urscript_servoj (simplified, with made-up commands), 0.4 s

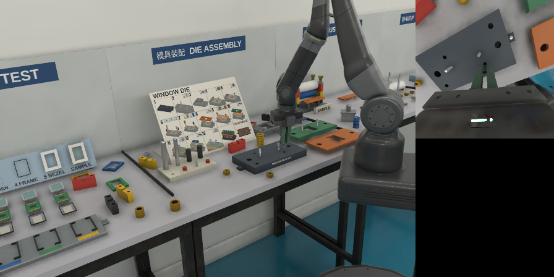R joints 5 31 122 -11 24 61, 380 -107 80, 7 -8 -99, -83 -56 -1, 9. Torso joints 464. Base. Camera 127 1200 600, 38 -86 -35, -92 -38 -7
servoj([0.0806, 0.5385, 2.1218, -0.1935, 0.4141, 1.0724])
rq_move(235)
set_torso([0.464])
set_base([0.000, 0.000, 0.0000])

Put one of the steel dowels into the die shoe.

servoj([0.0817, 0.5719, 2.1259, -0.2116, 0.3774, 1.0908])
rq_move(255)
